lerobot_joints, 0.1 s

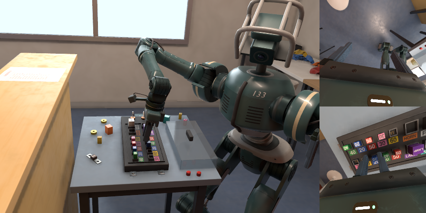R joints 123 43 -118 116 -81 79 103, 432 -194 85, 16 -11 -98, -59 -80 -1, 26. L joints -11 126 26 91 126 -99 16, 391 408 262, 0 0 -100, 0 -100 0, 110. Torso joints 253. Base. Camera 1020 497 620, -62 -66 -41, -75 66 6
{"right_j1.pos": 123.1, "right_j2.pos": 43.0, "right_j3.pos": -117.8, "right_j4.pos": 115.5, "right_j5.pos": -81.1, "right_j6.pos": 78.8, "right_j7.pos": 103.1, "right_grip.pos": 24, "left_j1.pos": -11.3, "left_j2.pos": 125.9, "left_j3.pos": 26.1, "left_j4.pos": 91.3, "left_j5.pos": 125.9, "left_j6.pos": -99.2, "left_j7.pos": 16.3, "left_grip.pos": 100, "t1.pos": 253.2, "forward.pos": 0.0, "left.pos": 0.0, "turn_left.pos": 0.0}

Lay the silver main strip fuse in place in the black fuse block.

{"right_j1.pos": 122.1, "right_j2.pos": 41.9, "right_j3.pos": -117.9, "right_j4.pos": 105.9, "right_j5.pos": -77.6, "right_j6.pos": 81.0, "right_j7.pos": 102.5, "right_grip.pos": 28, "left_j1.pos": -11.3, "left_j2.pos": 125.8, "left_j3.pos": 26.1, "left_j4.pos": 91.5, "left_j5.pos": 125.8, "left_j6.pos": -99.1, "left_j7.pos": 16.4, "left_grip.pos": 100, "t1.pos": 254.0, "forward.pos": 0.0, "left.pos": 0.0, "turn_left.pos": 0.0}
